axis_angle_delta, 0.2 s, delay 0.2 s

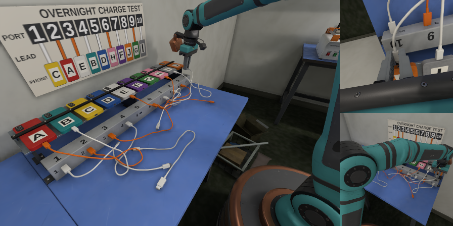R 476 -602 109, 10 -6 -99, 55 83 0, 11. Camera 526 227 403, 4 -80 -59, -100 -4 -2

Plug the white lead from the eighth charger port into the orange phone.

position: 0.1 0.0 0.0; rotation: -0.53 -0.56 0.63 0.1; gripper: 0.0
